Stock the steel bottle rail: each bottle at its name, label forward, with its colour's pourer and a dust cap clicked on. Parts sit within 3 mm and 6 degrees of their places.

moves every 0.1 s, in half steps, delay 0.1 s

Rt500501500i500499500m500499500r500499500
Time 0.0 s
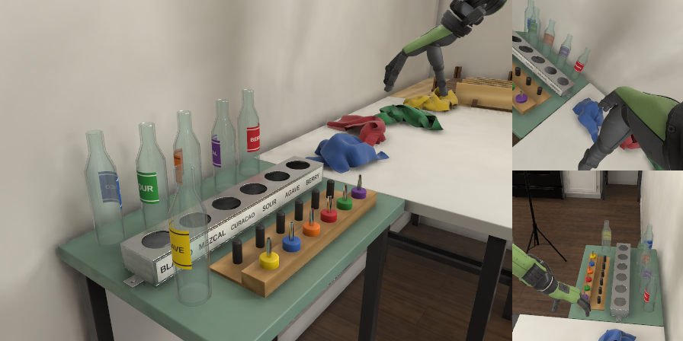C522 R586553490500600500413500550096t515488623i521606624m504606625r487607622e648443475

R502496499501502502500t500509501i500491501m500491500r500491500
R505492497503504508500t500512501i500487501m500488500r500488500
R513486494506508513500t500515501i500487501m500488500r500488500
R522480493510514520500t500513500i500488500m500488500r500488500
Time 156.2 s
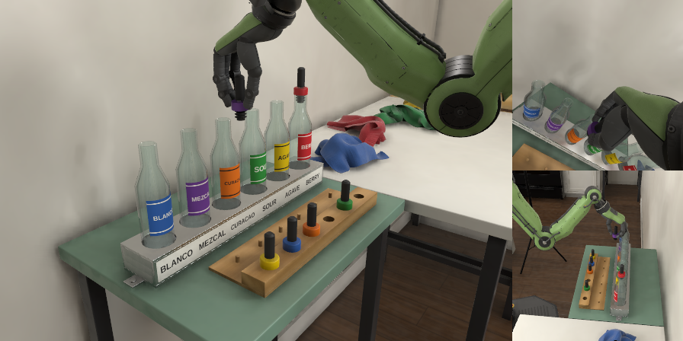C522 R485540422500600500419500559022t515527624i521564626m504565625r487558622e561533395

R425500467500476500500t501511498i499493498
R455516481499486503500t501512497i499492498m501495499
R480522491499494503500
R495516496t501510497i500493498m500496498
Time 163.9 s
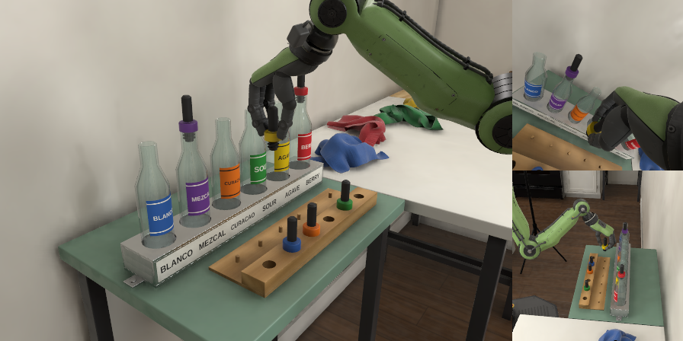C522 R505550429500600500435500576022t515527624i521564626m504564626r487559622e585539402

R512430613500554500500t501511497i500493498
R512450613500552500500t501513496
R511470611502546499500
R510488595502534499500t501512497i499492498m500495498
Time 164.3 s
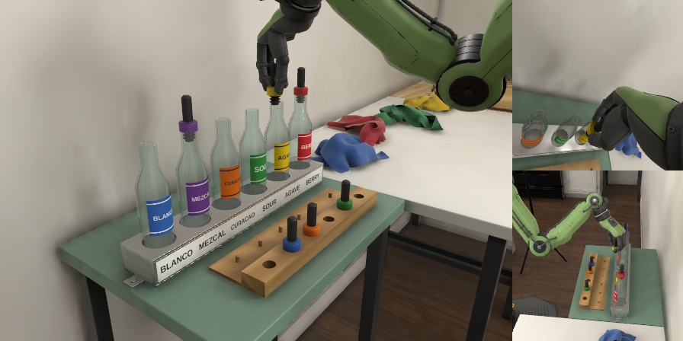C522 R507540452500600500468500595022t515528624i522564626m504565626r487559622e578528417

R510502572502524499500
R507514541500512500500
R505520518t501508498i499494498m500497498
R503514505
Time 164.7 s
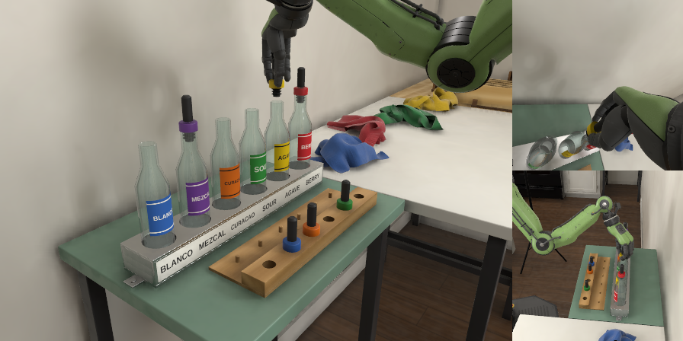C522 R508542463500600499479501598022t515527624i521564626m504564625r487559622e578525420

R501504502501500502500m501497499
hold
R502500499
hold
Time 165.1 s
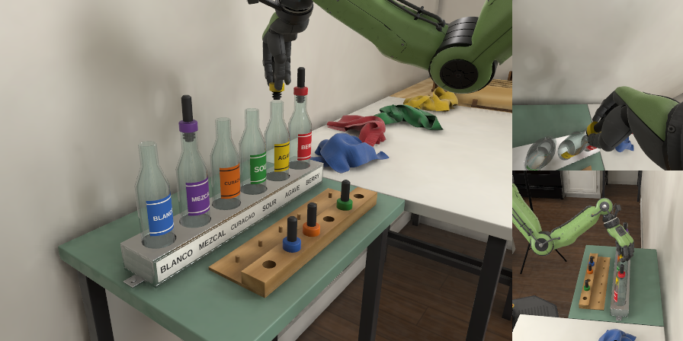C522 R508542463500600500479500598022t515527624i521564625m504565625r487559622e578525420

hold
hold
R500510500
R498520501500498500500
R498522501
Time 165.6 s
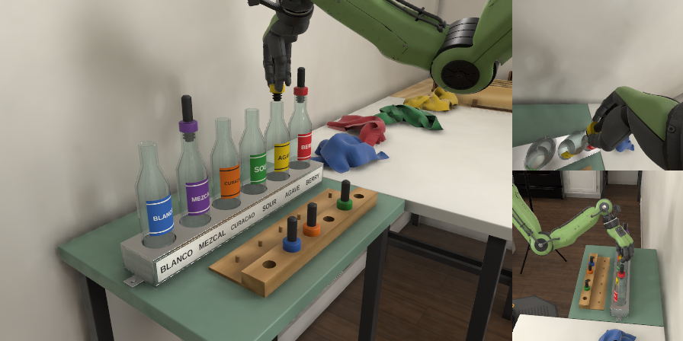C522 R508544463500600500479500598022t515527624i521564625m504565625r487559622e579526420

R500518500500498500500
R500514500500498500500
R500510500
R500506500
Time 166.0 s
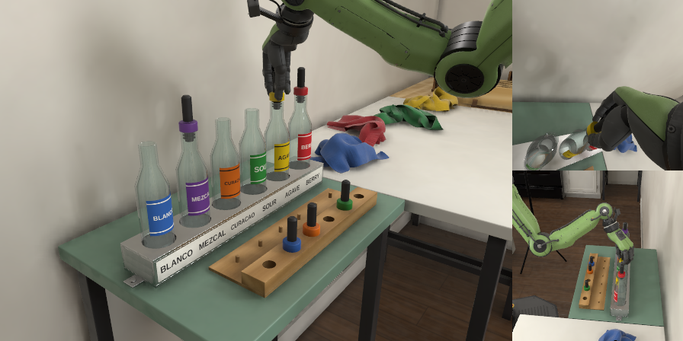C522 R508548463500600500478500597023t515527624i521564625m504565625r487559622e580527419

hold
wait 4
R502502499
hold
hold
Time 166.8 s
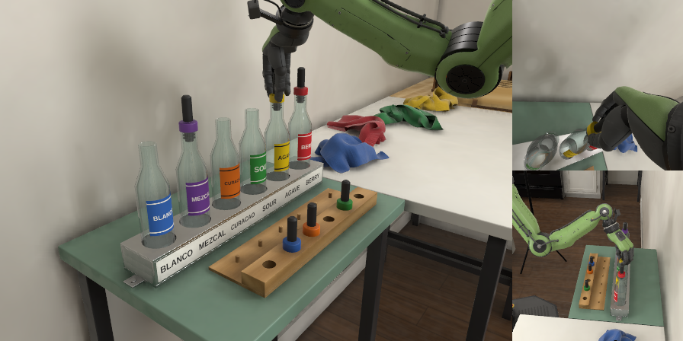C522 R508548463500600500478500597022t515527624i521564625m504564625r487559622e580527419

Rt500510498i500494498m500496499
Rt500509498
R500500500t500505499i500497499m500498499
Rt501500500i499500500m500501500
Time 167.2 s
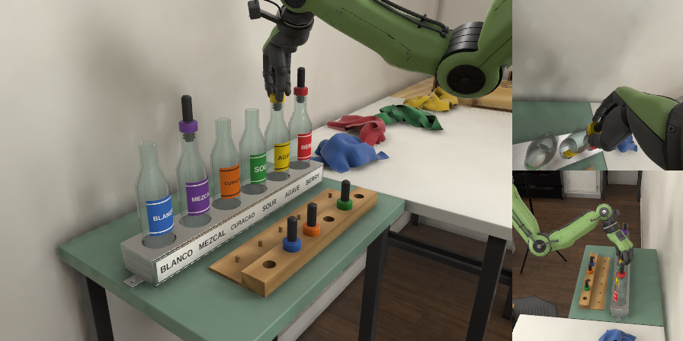C522 R508548463500600500478500597023t514527624i521564625m504564625r487559622e580527419

R500498500t500499500i500502500m500502500r500502500
Rt500497500i500503500m500503500r500503500
R500490500t500496500i500504500m500504500r500505500
R499476498t500493500i500508500m500508500r500512500
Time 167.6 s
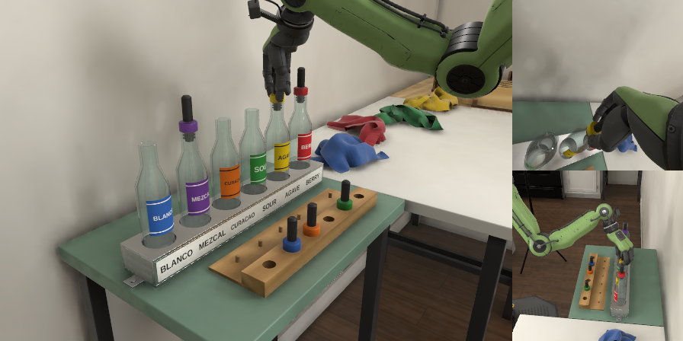C522 R508547463500600500478500597029t515524624i521567625m504568625r487562622e580527419

R499454498503500501500t500486500i500516500m500515500r500519500
R499432498506498501500t500486500i500516500m500516500r501516500
R506428494508498502500i500511500r500513500
R516442485508498502500r500508499
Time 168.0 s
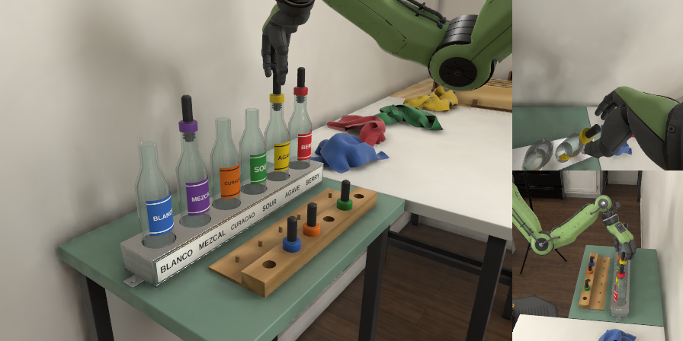C522 R508535463499600504477496597061t514509624i521585625m504585625r488582622e578524422

R536468470510496501500
R557498452513494501500
R577530435511494503500r500501500
R588552426
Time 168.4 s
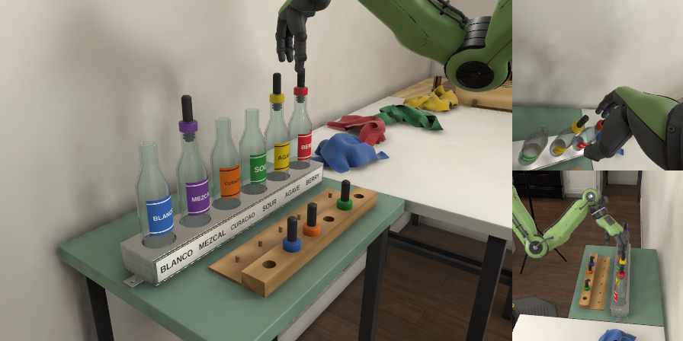C522 R519533454497599512474487596064t515508624i521586625m504586625r487587621e591527423

R583578429497500499500
R568606443488504496500
R549622457482504495500
R539628464483498496500
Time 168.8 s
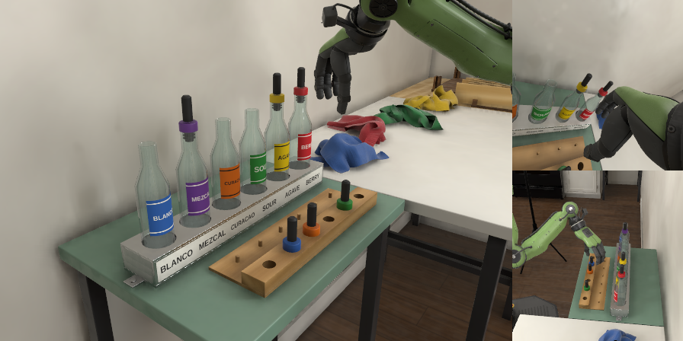C522 R535554442499600506475494596064t515508624i521586625m504586625r487587621e612532416

R530618472488486496500
R520600480493476497500
R511578488497476499500
R505554492498480501500
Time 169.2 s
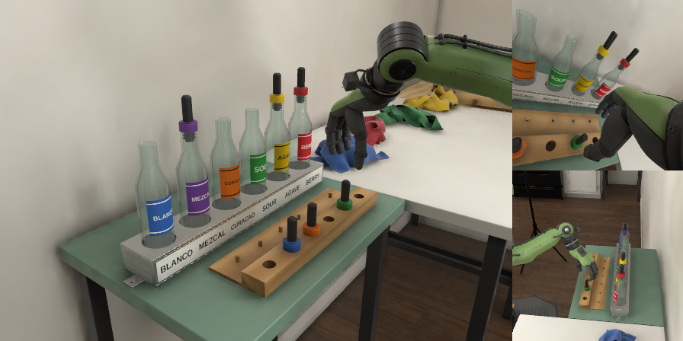C522 R540575437500600500461500592064t515508624i521586625m504586625r487587621e624534410

R501532497500488500500
R499514498
hold
hold
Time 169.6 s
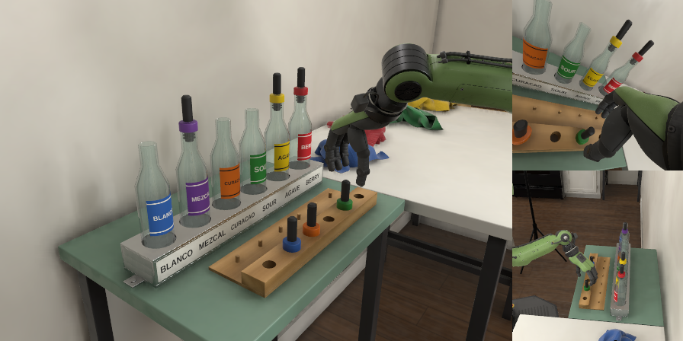C522 R540579437500600500456500590064t515508624i521586625m504586625r487587621e625534408

hold
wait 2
R500516500500494500500t500505500i500496500m500496500r500496500
R500534500500488500500t500513500i500488500m500488500r500488500
R500548500500484500500i500488500m500488500r500488500
